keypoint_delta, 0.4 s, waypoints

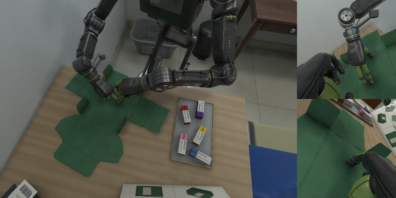R -191 784 421, 1 100 -4, 80 -3 -59, 96, tips 15 -13 122, 24 106 124, 6 108 125, -10 40 66, -21 39 60. L -81 645 364, -21 98 3, 97 21 -12, 26, tips 16 -19 106, 16 -75 107, 6 -44 75, -10 -40 66, -22 -39 60. Base. Camera 798, 2 89 46, 100 -2 0

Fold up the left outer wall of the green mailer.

R503513500502498505492504511t503513504i500500500m499491503r500500500l500500500 L540475511497499501505501500t501499500i500500500m500500500r500500498l501500500 B500500499
